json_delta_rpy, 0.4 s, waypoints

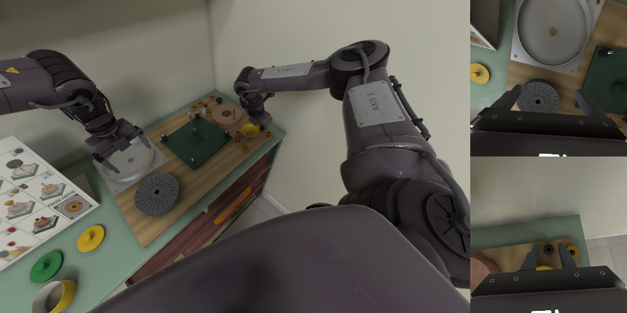R 579 -398 911, 15 -48 -87, -96 -29 0, 39. L 539 149 1014, 0 0 -100, 50 -87 0, 110. Base. Head -25 54. Camera 122 -32 1441, 52 -25 -82, -43 -90 0

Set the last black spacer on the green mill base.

{"right": {"position": {"x": 1.2, "y": 0.5, "z": -18.5}, "rotation": {"roll": 0.1, "pitch": -0.1, "yaw": 0.0}}, "left": {"position": {"x": 0.2, "y": 0.0, "z": 0.0}}, "base": {"forward": 0.0, "left": -0.1, "turn_left": 0.0}}
